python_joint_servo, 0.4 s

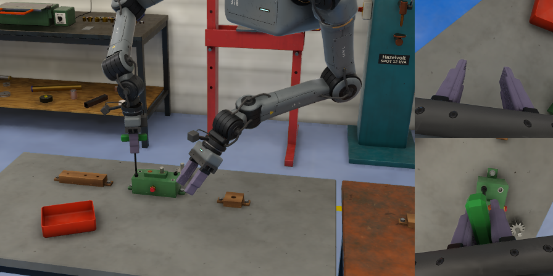R joints 50 53 -92 103 -59 -30 -19, 340 -274 166, 0 0 -100, -49 -87 0, 22. L joints -31 -8 -25 107 24 -38 158, 354 57 179, 62 -12 -78, -18 -98 0, 52. Torso joints 749. Base. Camera 1127 1268 971, -52 -75 -41, -82 57 0
right.servo_j([0.864, 0.926, -1.597, 1.792, -1.037, -0.523, -0.330])
right.gripper.move(0.022)
left.servo_j([-0.533, -0.146, -0.429, 1.873, 0.427, -0.655, 2.760])
left.gripper.move(0.052)
torso.move(0.749)
base.move(0.000, 0.000, 0.000)

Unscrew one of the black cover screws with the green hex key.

right.servo_j([0.770, 0.929, -1.471, 1.787, -1.080, -0.558, 0.504])
right.gripper.move(0.000)
